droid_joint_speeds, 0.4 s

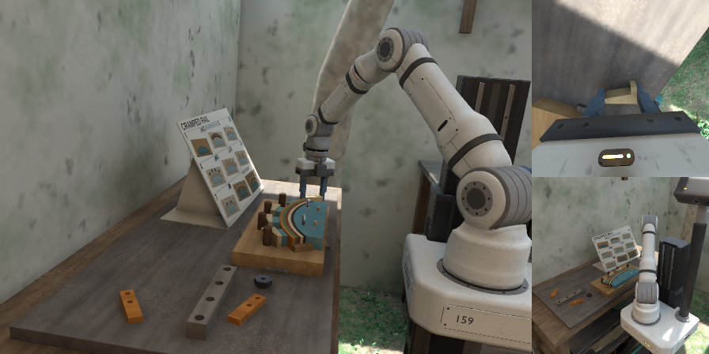R joints 140 44 88 0 48 8, -401 -392 52, 0 0 -100, -54 84 0, 55. Torso joints 469. Base. Camera 963 -255 457, -95 -20 -25, -23 97 7

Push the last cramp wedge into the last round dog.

[-0.05, -0.26, -0.01, 0.00, 0.27, -0.23, 0.59, 0.000, 0.000, 0.000, 0.000]
